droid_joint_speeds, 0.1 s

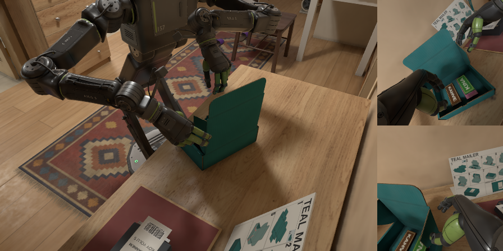R joints 51 69 -56 105 85 -36 49, 540 -230 190, 4 71 -70, 100 -9 -3, 60, tips 15 9 124, 24 84 125, 6 84 125, -10 40 66, -21 39 60. L joints 79 11 -80 117 44 -103 92, 420 -60 207, 1 -5 -100, -100 9 -2, 26, tips 15 -26 125, 23 -68 126, 6 -67 126, -10 -41 66, -21 -39 59. Torso joints 402. Base. Camera 997 -627 752, -59 46 -67, 64 77 -3

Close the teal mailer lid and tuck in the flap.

[0.03, 0.01, 0.01, 0.02, 0.01, -0.04, 0.02, 0.37, 0.000, 0.000, 0.000, 0.000, 0.000, 0.000, 0.000, 0.000, 0.000, 0.000, 0.000, 0.000, 0.000, 0.000, 0.000, 0.67, -0.07, 0.27, -0.33, 0.62, 0.15, -0.05, 0.84, 0.000, 0.000, 0.000, 0.000, 0.000, 0.000, 0.000, 0.000, 0.000, 0.000, 0.000, 0.000, 0.000, 0.000, 0.000, -0.019, 0.000, 0.000, 0.00]
